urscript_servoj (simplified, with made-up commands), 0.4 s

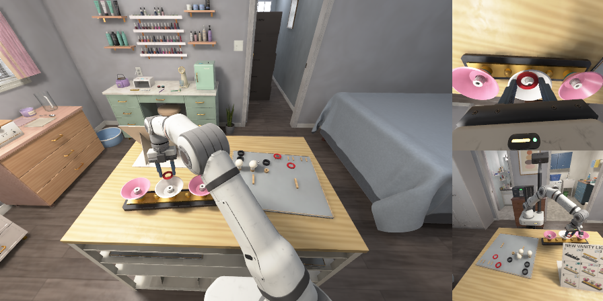R joints -41 49 63 7 82 25, 521 433 959, -25 -7 -97, 24 -97 0, 46. Torso joints 471. Base. Camera 9 153 1514, 78 2 -63, 3 -100 0
servoj([-0.7144, 0.8511, 1.0994, 0.1152, 1.4276, 0.4409])
rq_move(149)
set_torso([0.471])
set_base([0.000, 0.000, 0.0000])

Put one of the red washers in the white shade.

servoj([-0.7260, 0.7889, 1.2297, 0.1200, 1.3616, 0.4432])
rq_move(157)
set_base([0.000, 0.000, 0.0001])
